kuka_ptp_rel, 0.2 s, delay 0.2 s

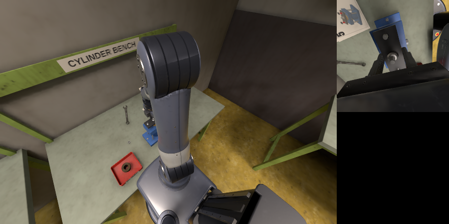R joints 19 18 115 0 47 -109, 352 -103 197, 0 0 -100, -100 1 0, 48. Torso joints 541. Base. Camera -4 102 780, 46 -42 -78, -68 -73 0

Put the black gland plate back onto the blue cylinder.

PTP_REL {A1 0.04, A2 0.14, A3 0.04, A4 -0.02, A5 -0.16, A6 -0.03}
GRIP(57.7)
